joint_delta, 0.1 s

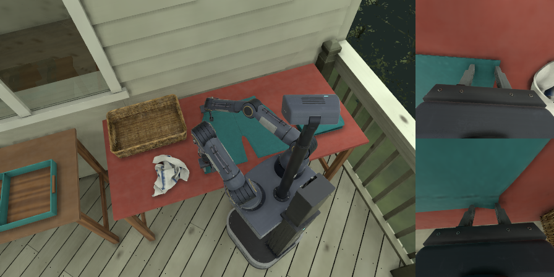R joints -11 89 3 32 -53 46 59, 760 -67 824, 47 -17 -87, 33 94 0, 46. L joints -12 49 -17 119 -31 14 11, 385 187 820, 1 0 -100, 34 94 0, 46. Torso joints 570. Base. Camera -291 550 2403, 46 -26 -85, -58 -81 -7

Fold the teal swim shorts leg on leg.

R501504500495501500498500 L500503499499500498500500 B500500500
